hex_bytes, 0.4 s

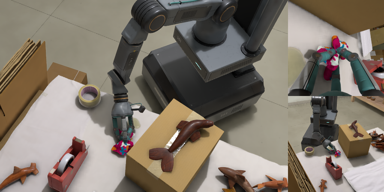R 13 1289 609, 13 54 -83, -81 -42 -40, 1, tips 0 -9 148, 8 4 149, -7 4 149. Camera 1708, 6 84 53, 100 -7 0

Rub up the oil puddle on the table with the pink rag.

7F85A463E800800800AA6800800800800800800800800800
